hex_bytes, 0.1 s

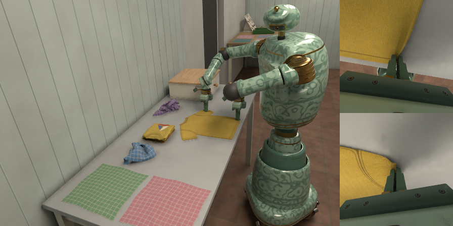R 179 764 1594, -2 100 -4, 43 5 90, 3. L 358 764 1430, -2 100 -3, 46 3 88, 5. Base. Camera 1558, -4 43 90, 100 9 0

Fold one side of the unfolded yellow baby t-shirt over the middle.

800800800800800800FD9800800800800800800F14800800800
